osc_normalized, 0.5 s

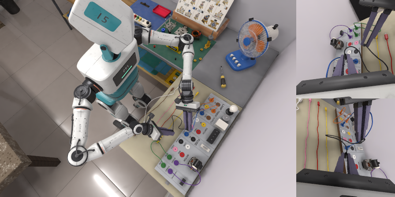R 527 -118 105, 64 44 -64, 77 -38 51, 12. L 601 -51 152, 47 -60 -65, -85 -12 -51, 12. Base. Camera 564 -332 1096, -26 31 -91, 84 54 -6

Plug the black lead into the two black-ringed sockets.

[0.339, -0.029, -0.064, 0.574, 0.233, -0.416, 1.00, 0.282, -0.030, -0.275, -0.505, 0.385, 0.406, 1.00, 0.000, 0.000, 0.000]
